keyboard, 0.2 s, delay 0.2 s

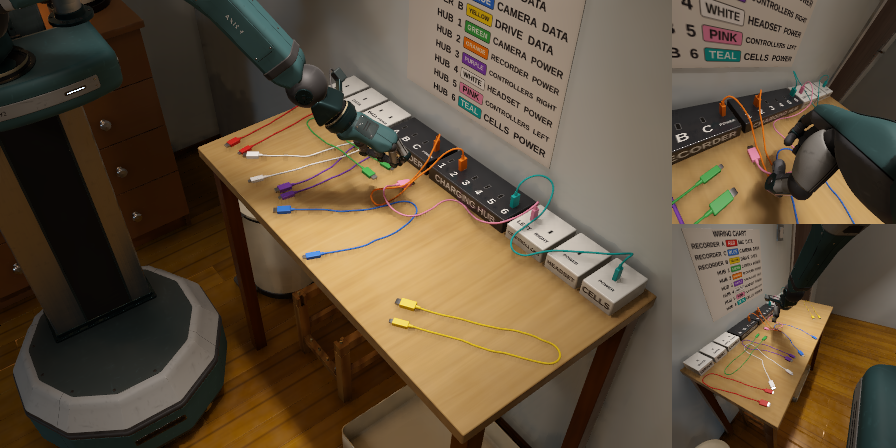R 57 808 1044, 17 94 30, 87 0 -49, 15, tips 17 26 106, 17 68 108, 7 43 74. Base. Camera 897, -3 68 73, 100 5 0

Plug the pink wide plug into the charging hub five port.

> d2 r1 s4 x1
